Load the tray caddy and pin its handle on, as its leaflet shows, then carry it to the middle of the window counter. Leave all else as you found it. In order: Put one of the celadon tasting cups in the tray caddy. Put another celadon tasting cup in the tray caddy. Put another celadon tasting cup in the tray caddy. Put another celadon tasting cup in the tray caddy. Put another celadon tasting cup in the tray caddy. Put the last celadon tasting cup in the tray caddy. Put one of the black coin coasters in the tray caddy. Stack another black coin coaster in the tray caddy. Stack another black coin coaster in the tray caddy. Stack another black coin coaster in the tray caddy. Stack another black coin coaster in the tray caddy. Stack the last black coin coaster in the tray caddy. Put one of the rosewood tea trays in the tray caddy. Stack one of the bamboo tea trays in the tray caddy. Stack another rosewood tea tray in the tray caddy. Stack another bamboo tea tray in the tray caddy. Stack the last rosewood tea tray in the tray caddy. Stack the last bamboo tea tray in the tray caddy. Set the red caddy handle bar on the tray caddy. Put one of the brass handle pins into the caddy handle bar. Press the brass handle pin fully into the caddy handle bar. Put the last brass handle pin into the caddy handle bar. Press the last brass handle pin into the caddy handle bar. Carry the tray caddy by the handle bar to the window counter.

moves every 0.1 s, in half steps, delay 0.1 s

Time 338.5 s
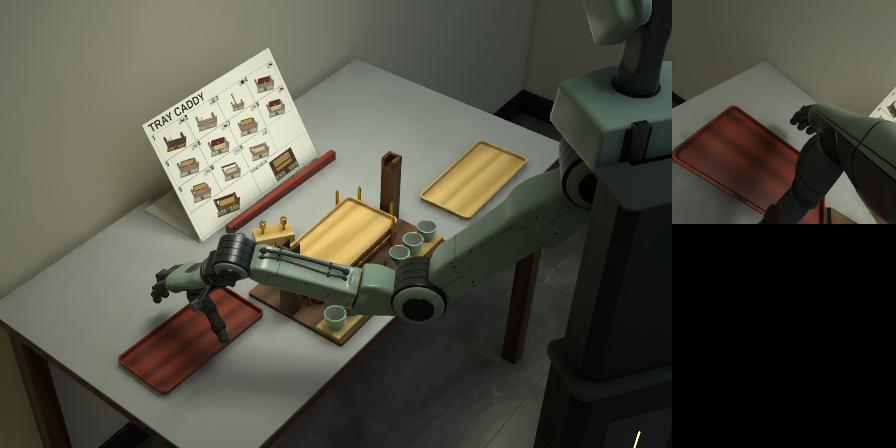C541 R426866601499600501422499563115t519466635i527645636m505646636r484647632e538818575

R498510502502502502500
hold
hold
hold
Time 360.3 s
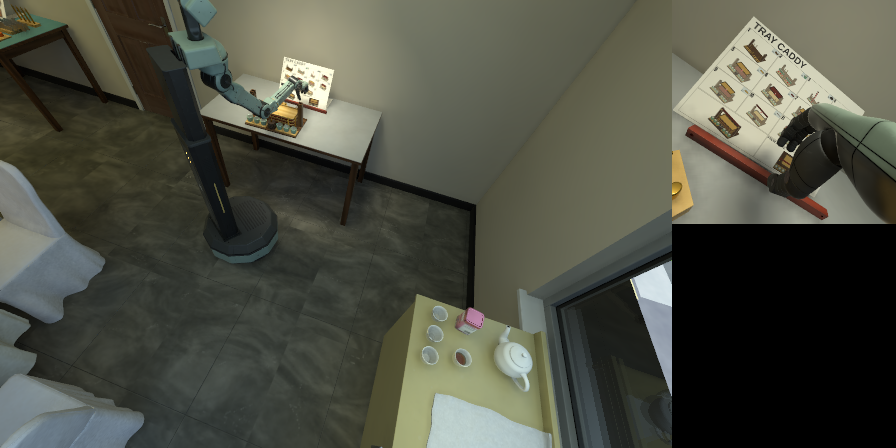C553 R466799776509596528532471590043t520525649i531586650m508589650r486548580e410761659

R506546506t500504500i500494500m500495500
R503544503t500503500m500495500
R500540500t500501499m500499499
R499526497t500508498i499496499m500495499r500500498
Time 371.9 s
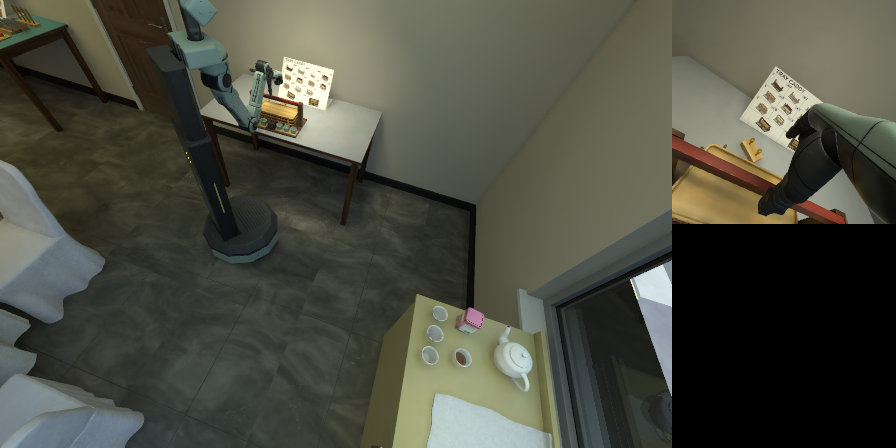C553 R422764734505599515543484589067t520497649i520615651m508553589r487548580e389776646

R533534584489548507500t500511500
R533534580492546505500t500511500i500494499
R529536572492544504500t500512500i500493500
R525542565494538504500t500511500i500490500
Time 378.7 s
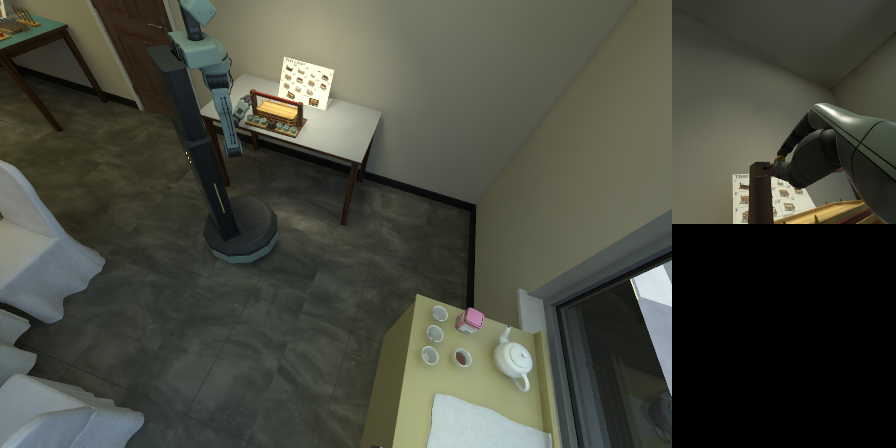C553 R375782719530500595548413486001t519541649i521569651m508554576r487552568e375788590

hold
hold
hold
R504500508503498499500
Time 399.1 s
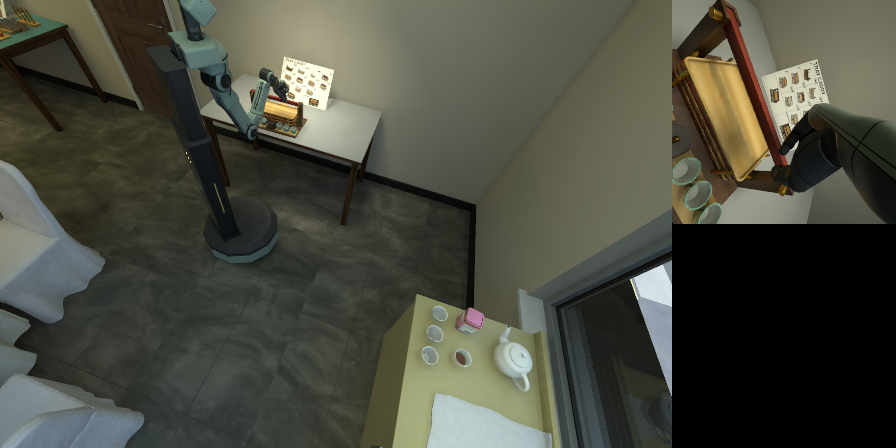C553 R442769710554584501489506599009t520536648i521576650m508553589r487549579e391781633

R512474532473460464500
R511476534472460466500
R512476538472460466500
R511474540471460468500
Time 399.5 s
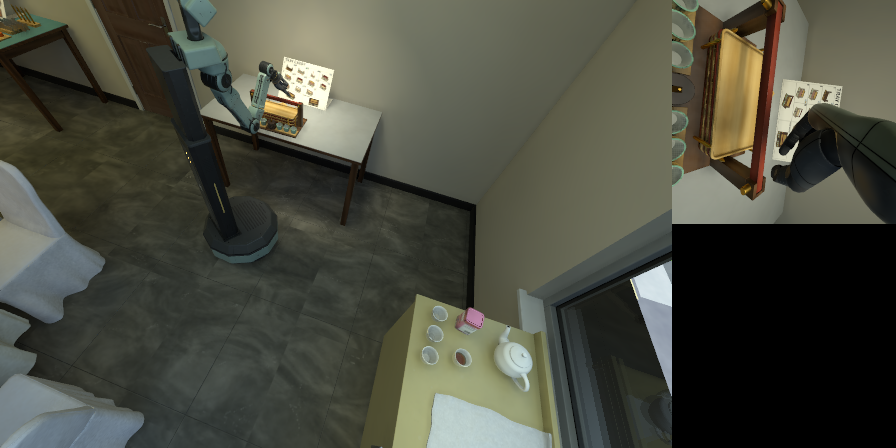C553 R446763718574567505465533588009t520536648i521576650m508553589r487549579e393777643

R509474539470460470500
R506478536472462473500
R504490529480472480500
R502502518488484487500
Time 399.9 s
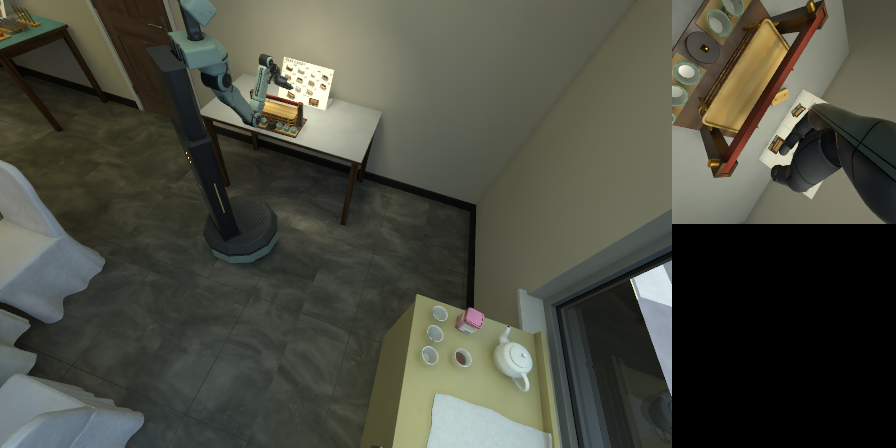C553 R448757727584551516452559565009t520536648i521576650m508553589r487549579e394772651

R502504507494494494500
hold
hold
hold
B493500497
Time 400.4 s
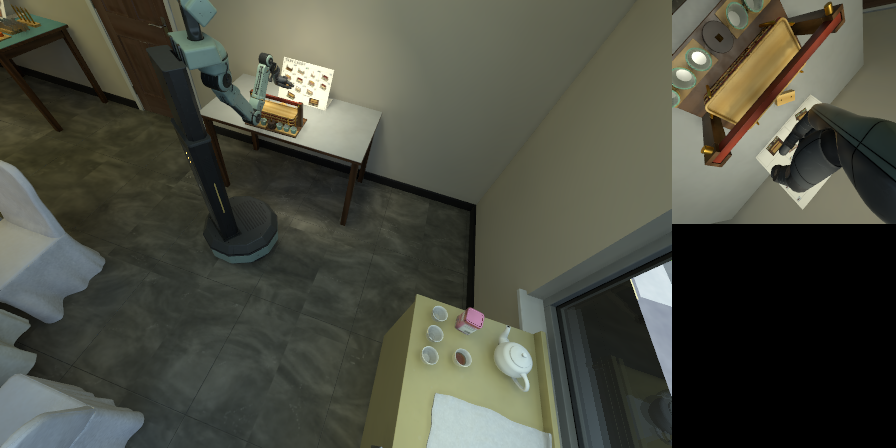C553 R448758729586548517452564560009t520536648i521576650m508553589r487549579e393772652

B481500493
B468500488
B458501484
B451501481
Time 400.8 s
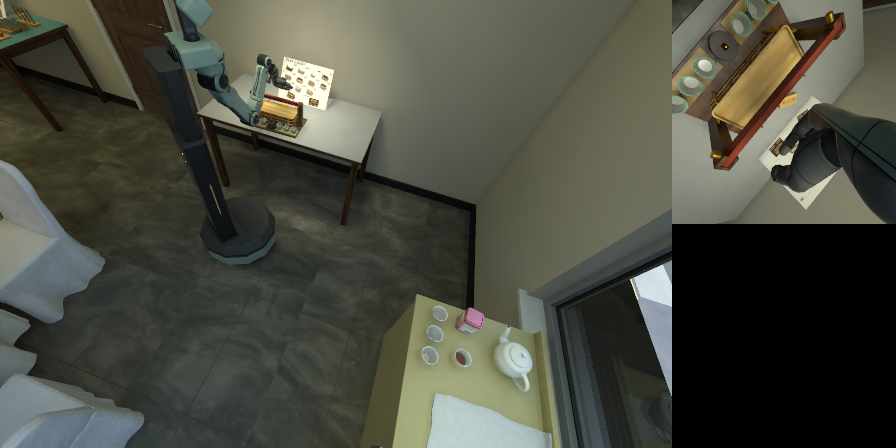C553 R444758720586549515453564561009t520536648i521576650m508553589r487549579e385772643

B449501482
B450501483
B455501484
B463500487
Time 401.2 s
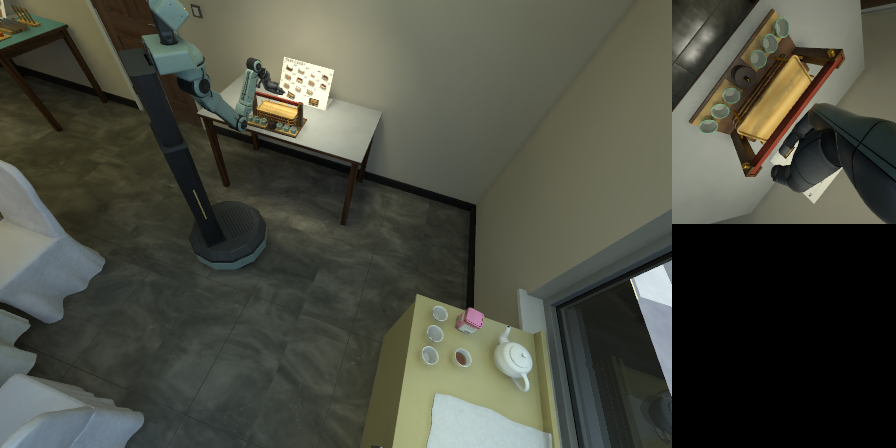C553 R433758702587548510457564564009t520536648i521576650m508553589r487549579e370772628

B474500491
B487500494
hold
hold
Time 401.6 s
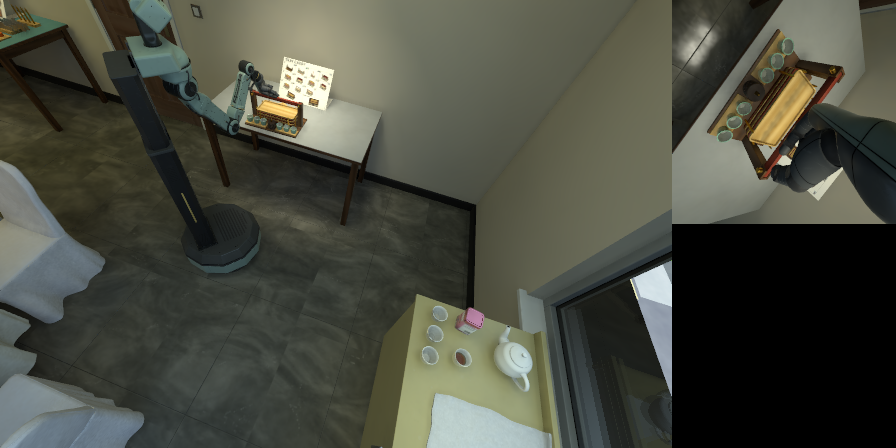C553 R427757694587548508459564565009t520536648i521576650m508553589r487549579e365772624

hold
hold
hold
Rt500497501i499504501m500500502
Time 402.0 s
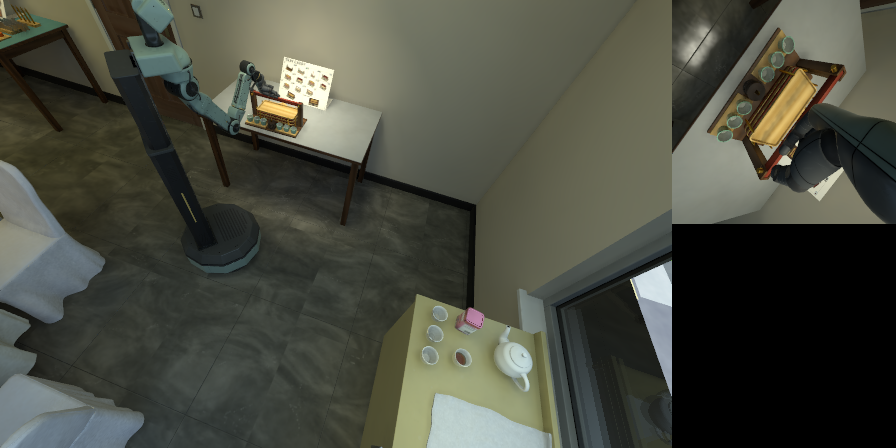C553 R428758694587548508459564565009t520536648i521576650m508553589r487549579e365772624

Rt499485503i500515503m499500516r500498509
Rt500469502i500533502m498519543r499503534
Rt500462500i505540499m497557556r497538561
Rt501465496i503532496m498569542r496568556
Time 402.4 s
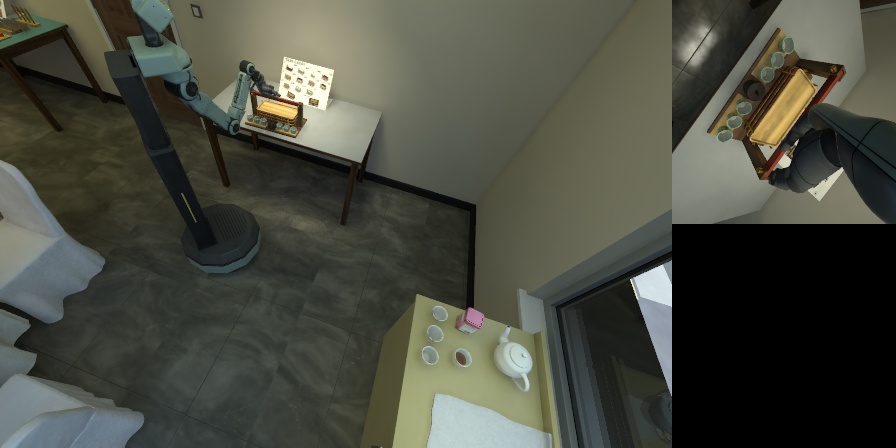C553 R428758694587548508459564565044t519516651i521600653m506559620r487547602e365772624

Rt500478496i506518496m499555517r497567531
Ri503507498r501540506
Ri503503500m500508500r501520498
hold
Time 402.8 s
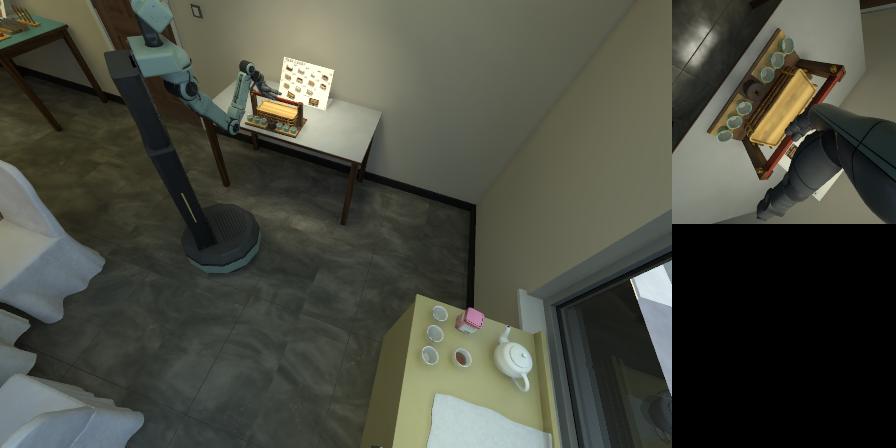C553 R428758694587548508459564565115t519487648i527625649m505624650r484618647e365772624

hold
hold
R501498515507512511500t500507501i500495501m500498499r500498500
R502498530513526524500t500510501i500492501m500495499r500494500
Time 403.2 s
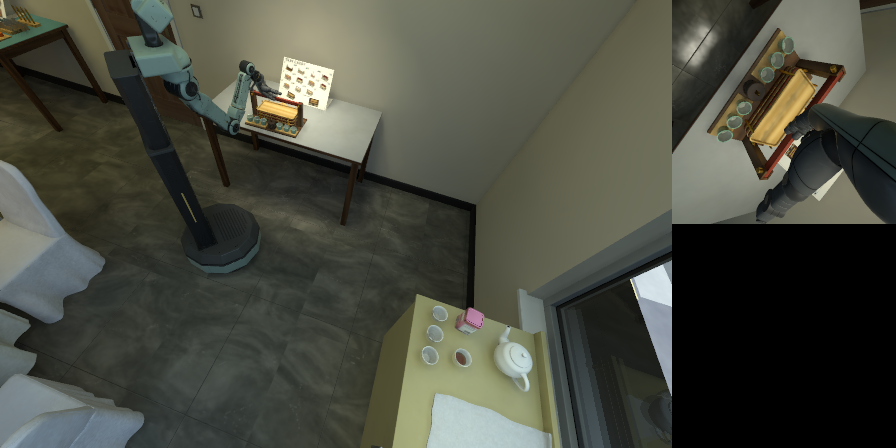C553 R428758694587549507459563566115t519487647i527625649m505626650r484626645e366771625

R502506541516534531500t500512501i500489501m500492500r500491500
R499514549519540537500t500511500i500490500m500490500r500490500
R499516551518544538500t500511500i500490500m500489500r500489500
R497516550517544540500t500511500i500490500m500489500r500489500
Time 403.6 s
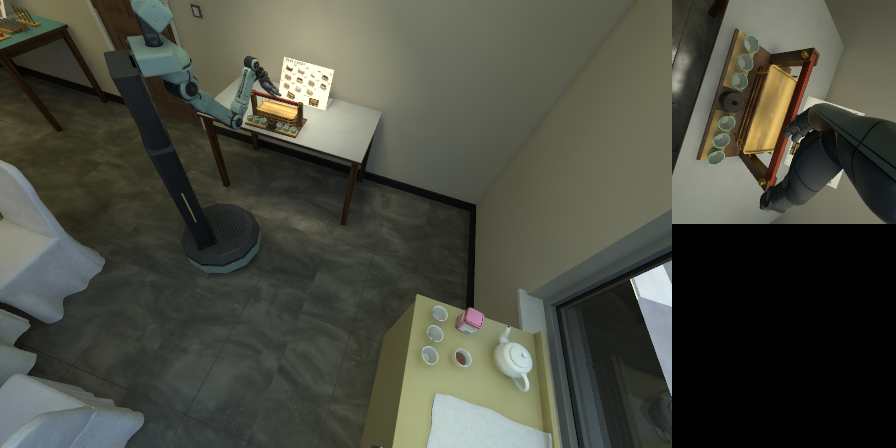C553 R428760704571569492467544584093t520502649i527612650m505616650r484615645e371763633

R497514550515546540500t500511500i500489500m500489500r500489500
R497512550513546539500t500512500i500489500m500489500r500489500
R496508547513546539500t500511500i500489500m500489500r500489500
R494506547512548538500t500510500i500490500m500489500r500489500
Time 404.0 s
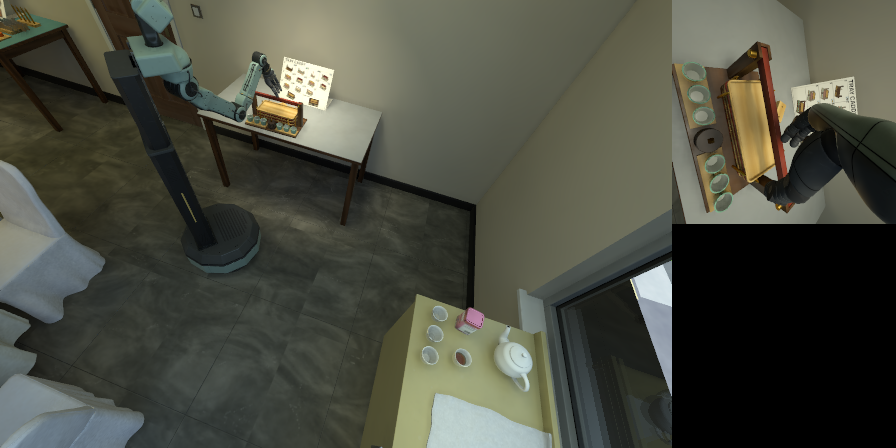C553 R425764714542588479489528595065t519515649i527598650m505602650r484601645e376755640

R494506547508548537500t500508500i500490500m500489500r500489500
R494504545506548536500t500501500i500495500m500490500r500495500
R496506539505544532500t500501500i500496500m500495500r500495500
R497510533503534527500t500498500m500501500
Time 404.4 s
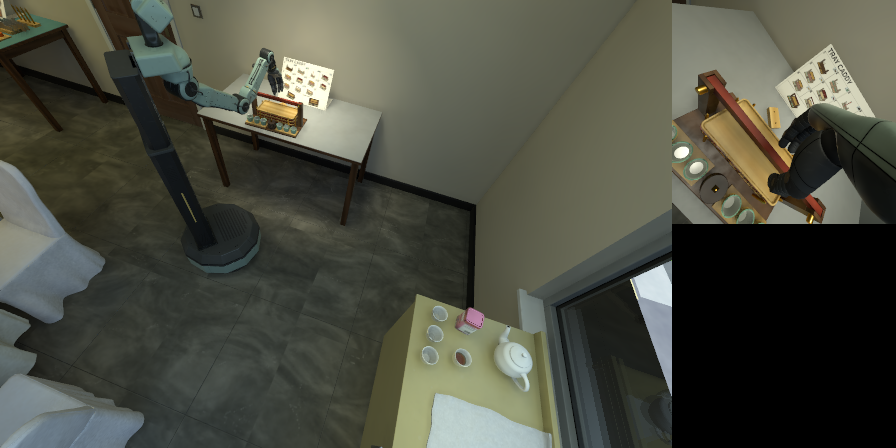C553 R422766724506596474518525595046t519523649i527588650m505589650r484590645e381745646

R498522518503520516500t500504500i500496500m500501500
R498532506502508505500t500501500i500499500m500498500
R498524499m500499500
R500508500502500501500t500501500m500498500
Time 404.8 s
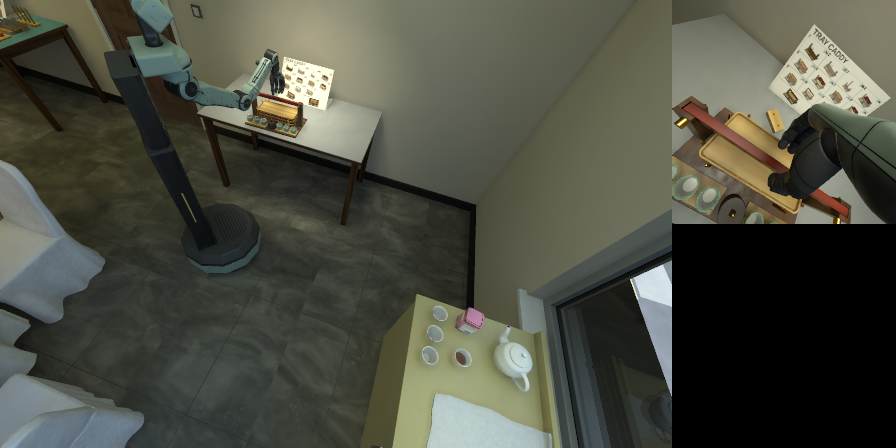C553 R421771728492596474528527592043t520524649i527585650m505588650r484588645e382745646

Ri500501500
hold
hold
hold
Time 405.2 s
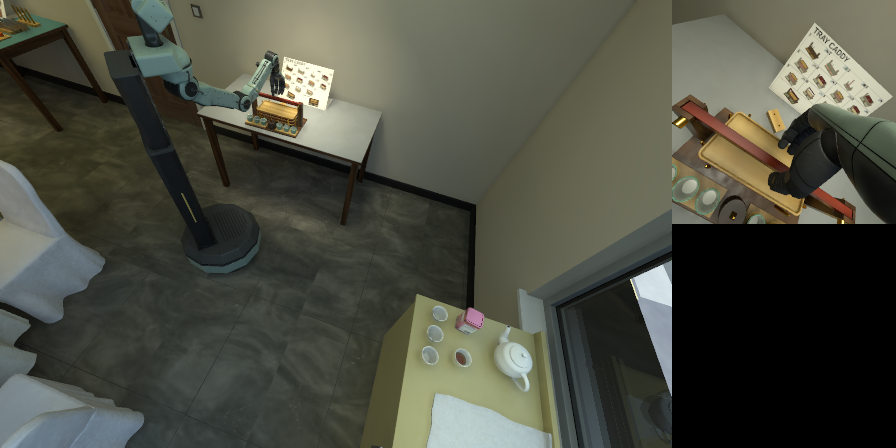C553 R421771728492597475528526592042t520525649i527587650m505587650r484588645e382745646

hold
R501498498
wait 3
R501520496
R500540494
R499546491500502500500
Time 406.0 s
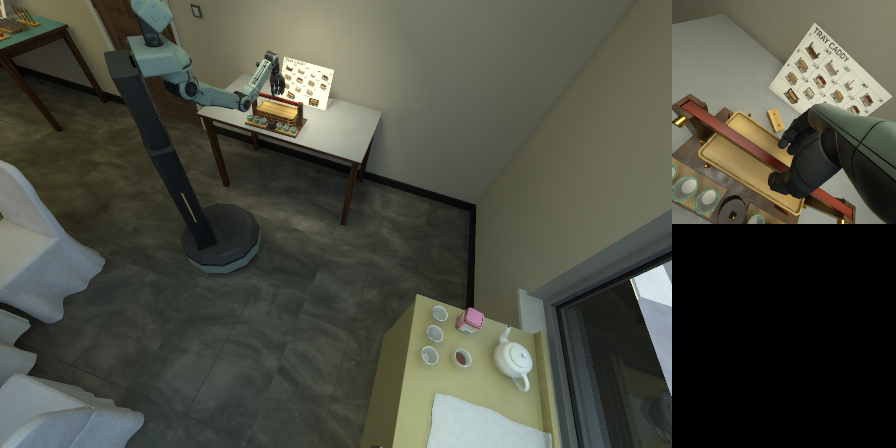C553 R421774727492597475528526592042t520525649i527587650m505587650r484588645e381747645

R497542490
R495538490
R497532490
R500520494
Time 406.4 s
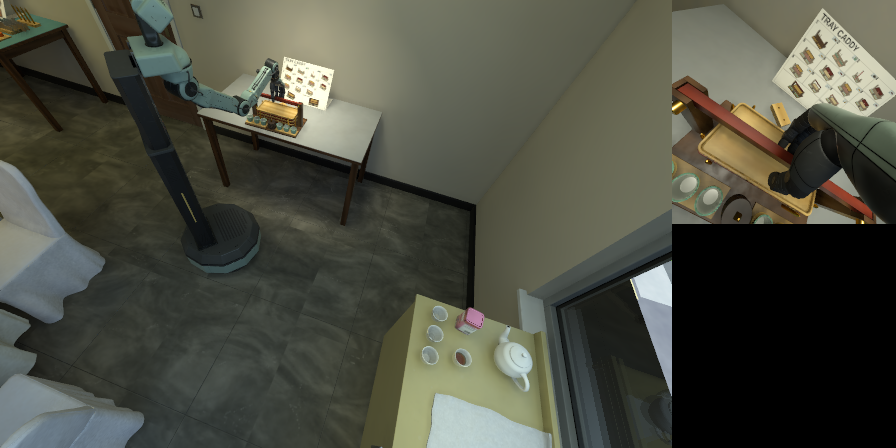C553 R421784725492597475529526592042t520525649i527587650m505587650r484588645e379752641

hold
hold
Rt500502500i500497500m500499500r500498500
Rt500505500i500494500m500495500r500495500
Ri500494500
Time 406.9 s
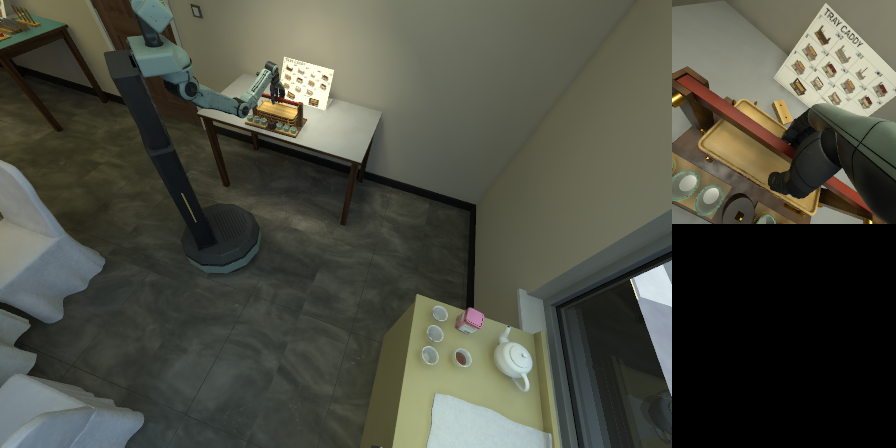C553 R421785725492597475529526592041t520526649i527585650m505586650r484587645e379752641

Rt500505500i500494500m500495500r500495500
Rt500504500i500494500m500495500r500495500
Rt500504500i500494500m500495500r500495500
Rt500504500i500493500m500495500r500495500
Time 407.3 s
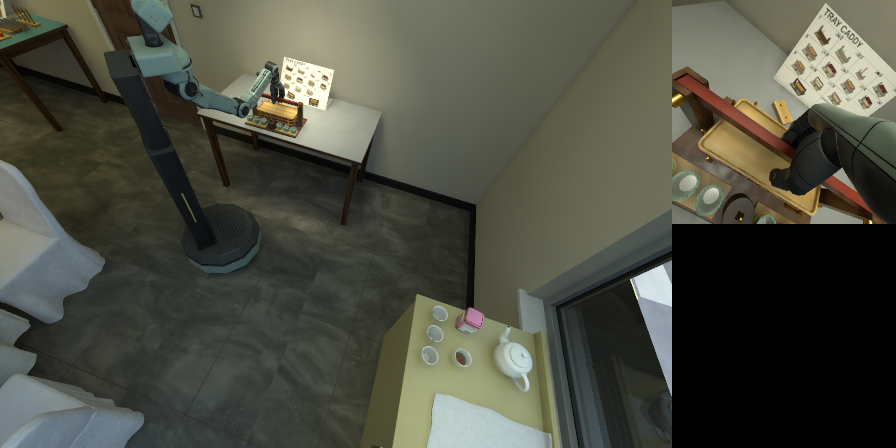C553 R421785725492597475529526592027t520532649i527577650m505580650r484580645e379752641

Rt500505500i500493500m500495500r500495500
Rt500505500i500493500m500495500r500495500
Rt500505500i500493499m500495500r500495500
Rt499505500m500495500r500495500
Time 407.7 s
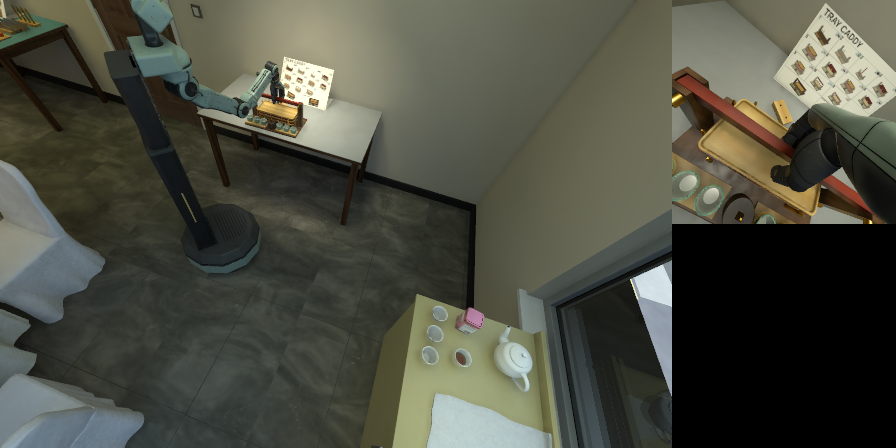C553 R421785725492597475529526592015t520537649i527569651m505574650r484574645e379752641

Rt499505500i500499499m500495500r500495500
R498498499t500505500m500495500r500495500
Rt500505500m500495500r500495500
Rt500505500m500495500r500495500
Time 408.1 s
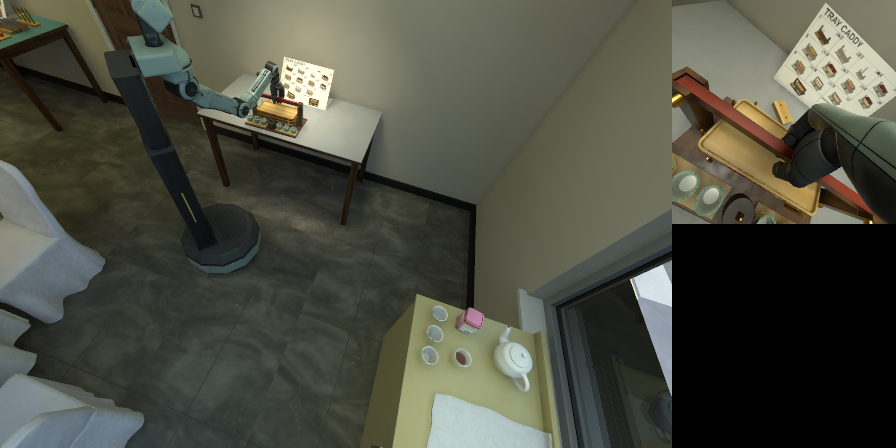C553 R421785725492597475529526592005t519543649i527568650m505568650r484568646e379752641

Rt500505500i500501500m500495500r500500499
Rt500505500i500501500r500501499
Rt501508497i500495499m500499499r500497499
Rt502520492i499488496m501496497r500497499
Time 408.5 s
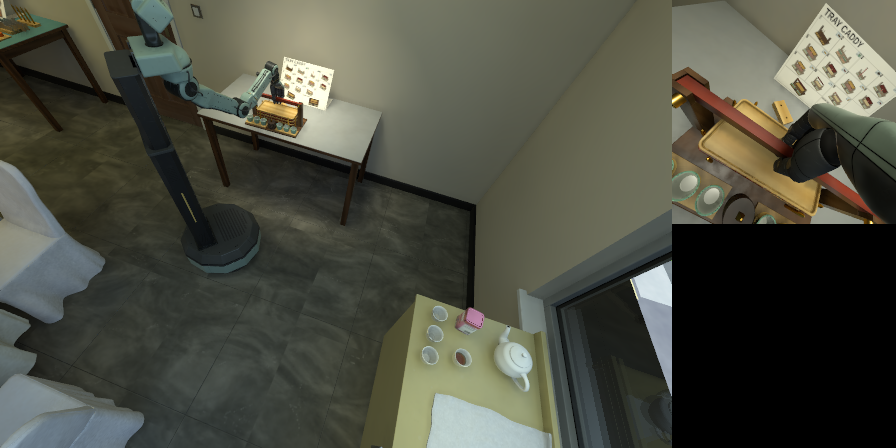C553 R421785725492597475529526592000t520548649i527569650m505562650r484568645e379752641

Rt504529485i499481492m501493495r501495498
Rr501495498
R500496500t503527487i499482493m500494497
R499486497
